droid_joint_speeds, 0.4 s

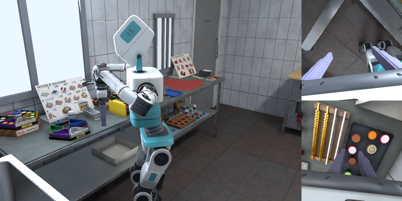R joints 87 97 -87 82 -89 90 -64, 314 -647 938, 0 1 -100, 75 -66 -1, 42. L joints 125 76 -91 126 117 -111 55, 300 320 1106, 0 0 -100, 0 -100 0, 128. Torso joints 372. Base. Camera 250 1572 1626, -15 -93 -32, -99 16 0

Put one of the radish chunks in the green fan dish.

[-0.05, -0.01, -0.08, -0.08, 0.02, -0.13, -0.07, 0.67, 0.00, 0.00, 0.00, 0.00, 0.00, 0.00, 0.00, 0.00, 0.000, 0.000, 0.000, 0.000]
